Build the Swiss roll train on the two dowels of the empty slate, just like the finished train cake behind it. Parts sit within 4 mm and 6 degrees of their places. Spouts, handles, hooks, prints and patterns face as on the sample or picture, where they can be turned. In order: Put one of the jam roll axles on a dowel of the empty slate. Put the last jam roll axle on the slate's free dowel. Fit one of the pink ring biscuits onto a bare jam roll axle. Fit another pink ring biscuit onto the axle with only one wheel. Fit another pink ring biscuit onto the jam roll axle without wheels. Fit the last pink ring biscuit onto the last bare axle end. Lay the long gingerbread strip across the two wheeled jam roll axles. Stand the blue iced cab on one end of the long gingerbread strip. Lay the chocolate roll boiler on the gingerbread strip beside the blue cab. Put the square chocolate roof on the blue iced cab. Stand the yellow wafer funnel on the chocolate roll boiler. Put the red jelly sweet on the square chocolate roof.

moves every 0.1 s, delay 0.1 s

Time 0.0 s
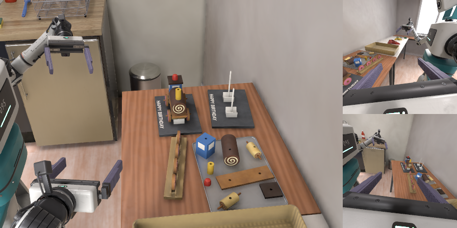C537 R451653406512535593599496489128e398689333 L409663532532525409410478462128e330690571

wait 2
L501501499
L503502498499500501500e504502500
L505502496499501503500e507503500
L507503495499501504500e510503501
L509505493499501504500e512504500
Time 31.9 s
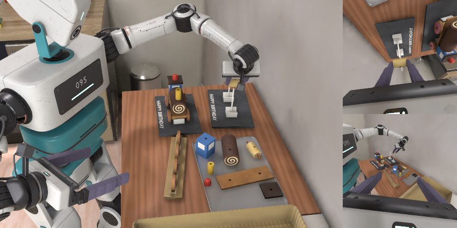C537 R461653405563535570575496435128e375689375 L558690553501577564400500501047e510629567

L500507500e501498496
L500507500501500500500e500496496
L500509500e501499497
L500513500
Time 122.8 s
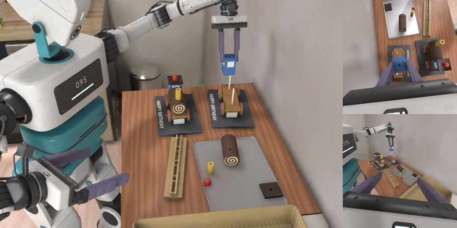C537 R461653406563535570575496435128e375689375 L555673572502593464400499493044e488642606

L509509524501506499500
L505515513502503500500
L503513504
L501508500
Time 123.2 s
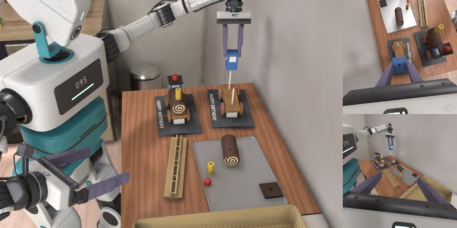C537 R461653406563535570575496435128e375688375 L558677580499594465400499501044e489641605

L500504500
hold
hold
hold
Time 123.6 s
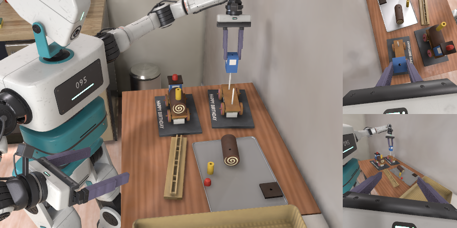C537 R461653405563535570575496435128e375688375 L558679580500594466400500500044e488642606

hold
hold
hold
hold
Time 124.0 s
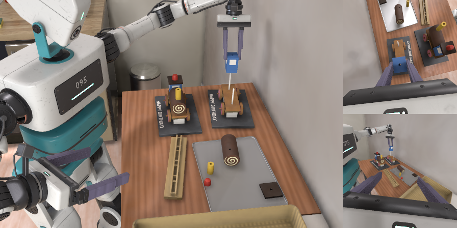C537 R461653405563535570575496435128e375688375 L558679580500594466400500500044e488642606

hold
hold
hold
hold
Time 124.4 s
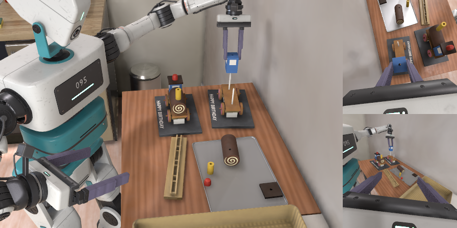C537 R461653405563535570575496435128e375688375 L558679580500594466400500500044e488642606

hold
hold
hold
hold
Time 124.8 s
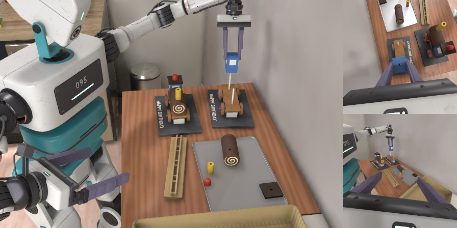C537 R461653405563535570575496435128e375688375 L558679580500594466400500500044e488642606

hold
hold
hold
hold
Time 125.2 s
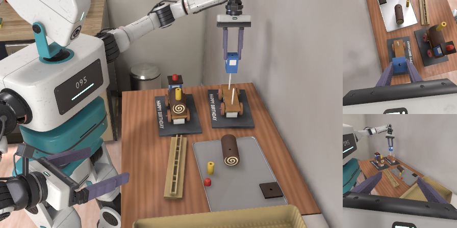C537 R461653405563535570575496435128e375688375 L558679580500594466400500500044e488642606

hold
hold
L500502500
L500505500499501500500
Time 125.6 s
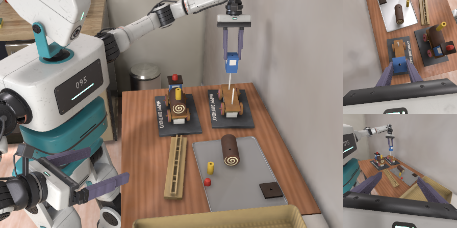C537 R461653405563535570575496435128e375688375 L559679580500594466400500500044e488642606

L500507500
L500508501
L500509500
L500511500
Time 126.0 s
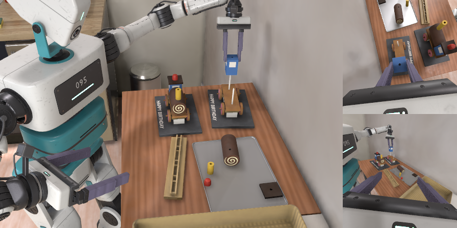C537 R461653405563535570575496435128e375688375 L558682580499594465400500501044e488643606

L500512500
L500513500
L500513500
L500514500
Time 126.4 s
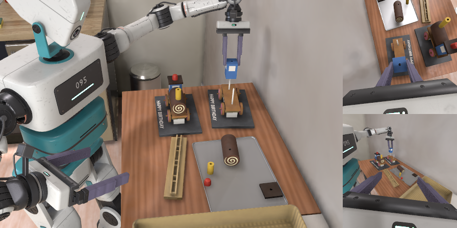C537 R461653405563535570575496435128e375688375 L558687580499594465400500501044e486644607

L500514500
L500514500
L500514500
L500513500
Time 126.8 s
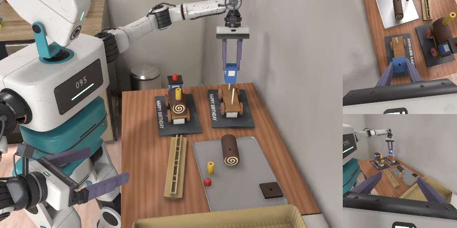C537 R461653405563535570575496435128e375688375 L558693580499594465400500501044e485645608

L500513500
L500513500
L500513500
L500513500
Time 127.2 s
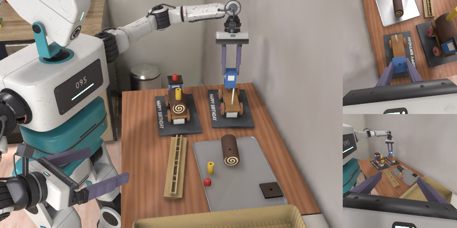C537 R461653405563535570575496435128e375688375 L558699580499594465400500501044e484646609

L500512500
L500510500
L500508500
L500506500
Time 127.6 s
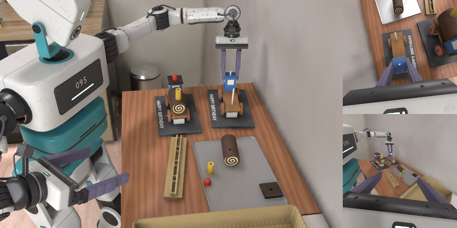C537 R461653405563535570575496435128e375688375 L558703580500594465400500501044e484647609

L500505500
hold
hold
hold
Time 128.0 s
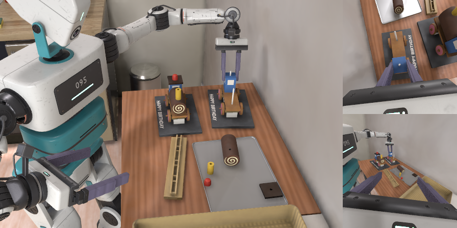C537 R461653405563535570575496435128e375689375 L558704580500594465400500501044e484647609

hold
hold
hold
hold
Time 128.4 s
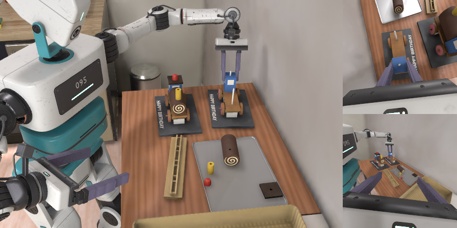C537 R461653405563535570575496435128e375688375 L558704580500594465400500501044e484647609

hold
hold
hold
hold
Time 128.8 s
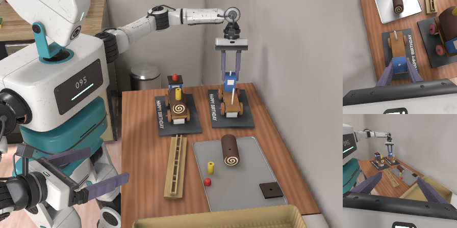C537 R461653405563535570575496435128e375688375 L558704580500594465400500501044e484647609

hold
hold
L500501500500500500513
hold
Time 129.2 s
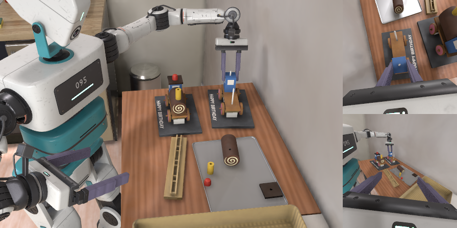C537 R461653405563535570575496435128e375688375 L558704580500594465400500501044e484647609

hold
hold
hold
hold
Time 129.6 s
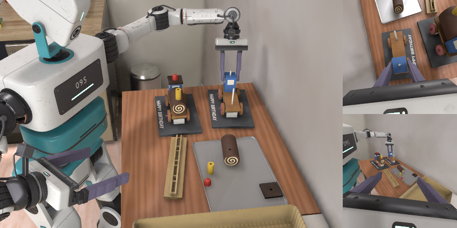C537 R461653405563535570575496435128e375689375 L558705580500594465400500501057e484647609

L500499500
hold
hold
hold
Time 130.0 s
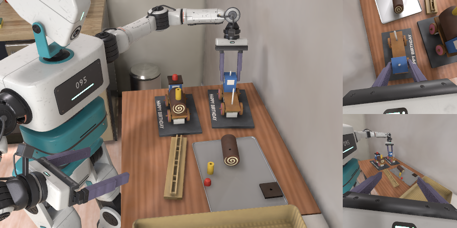C537 R461653405563535570575496435128e375688375 L558704580500594465400500501057e484647609

hold
hold
L500496500
L500491500
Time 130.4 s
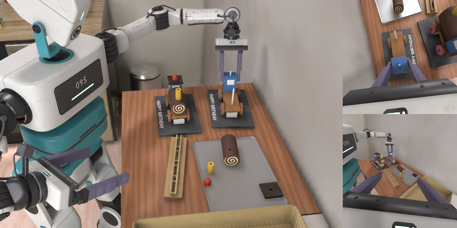C537 R461653405563535570575496435128e375688375 L558704580500594465400500501057e484647609

L500487500
L500484499
L499483495
L499485488500500499500
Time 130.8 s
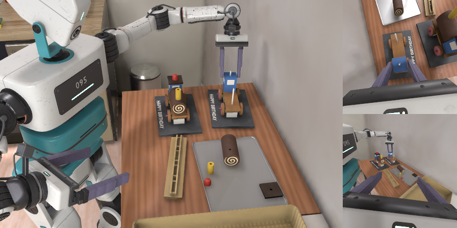C537 R461653405563535570575496435128e375688375 L558698580500594465400500501057e484646609

L498491474500500498500
L497497462501500498500
L495502454501500498500
L495505450500500497510
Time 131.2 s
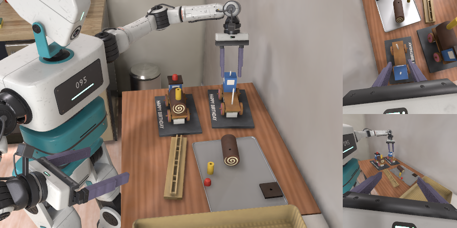C537 R461653406563535570575496435128e375688375 L557695567502594466400503501057e485646609

L495507450500500496500
L496508450500500497500
L496508450500500497500
L495508450501500497500e512496488
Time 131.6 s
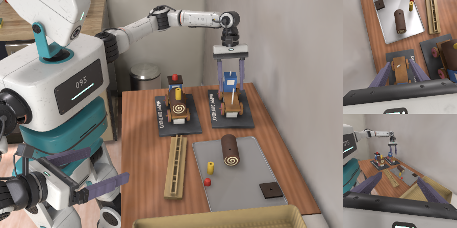C537 R461653405563535570575496435128e375688375 L555698545507594467400508501067e488646606

L495508451501500497500e514494486
L495508450500500496500
L495509451500500497500
L496508453500500497500
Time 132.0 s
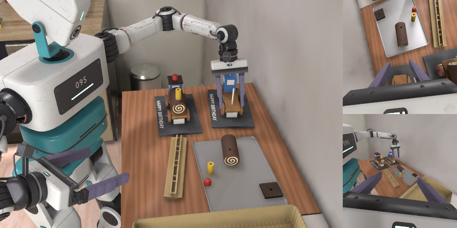C537 R461653405563535570575496435128e375688375 L553702524512594469401513501067e496644599

L496508454500500497500
L496508455500500497500
L496509457500500497500
L496510460501500497500
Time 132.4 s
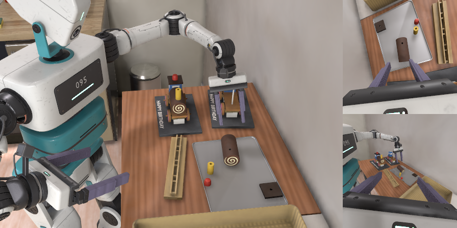C537 R461653405563535570575496435128e375688375 L552705504516594469401517501067e504644588

L496510463500500497500
L497509468500500498500
L498509478500500499500e508497482
L499507487500500499500e504499491
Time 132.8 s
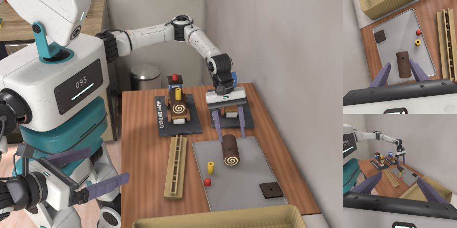C537 R461653405563535570575496435128e375688375 L550710489519594470402520501067e509644577

L500503495e501502498
L500501499e500501500
hold
hold
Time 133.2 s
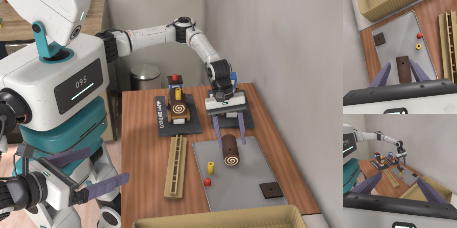C537 R461653406563535570575496435128e375688375 L550711486520593470402521501067e510645576

L500505500500500501500
L500511500500500502500
L500518500
L500521500
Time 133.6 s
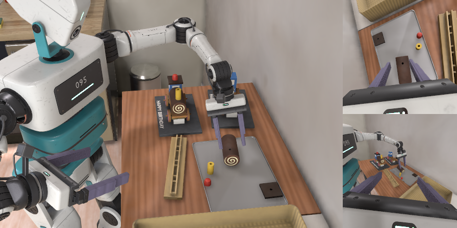C537 R461653405563535570575496435128e375688375 L550714486518594470402519501067e510646576

L500522500
L500520500500500500497
L499515500500500500496
L500510500
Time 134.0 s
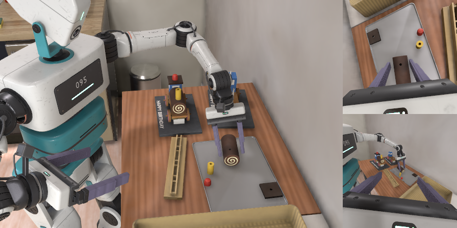C537 R461653405563535570575496435128e375688375 L550723486518594470402519501067e510650575

L500505500500500500497
hold
L500500500500500500497
hold
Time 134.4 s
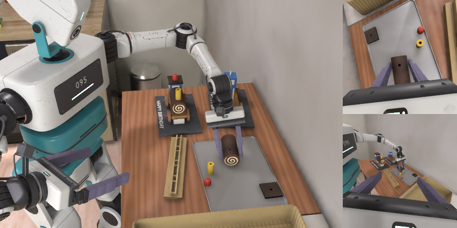C537 R461653405563535570575496435128e375688375 L550725486518594470402519501057e510650575

L500500500500500500497
hold
hold
hold
